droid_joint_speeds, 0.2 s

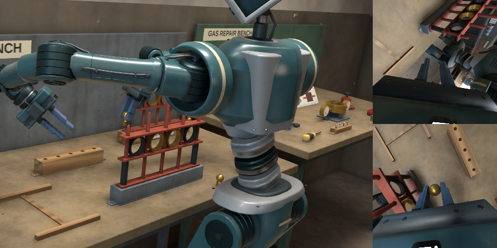R joints 74 15 -77 95 -106 81 3, 446 64 227, 9 33 -94, 96 -27 0, 27. L joints 100 61 -122 75 -36 99 -34, 387 339 238, -52 -58 -62, -39 -49 78, 26. Torso joints 435. Base. Camera -728 1134 700, 62 -73 -29, -73 -67 12

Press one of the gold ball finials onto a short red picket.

[0.16, -0.31, 0.03, 0.34, 0.00, 0.23, 0.64, 1.00, 0.00, 0.00, 0.00, 0.00, 0.00, 0.00, 0.00, 0.76, 0.000, 0.000, 0.000, 0.00]
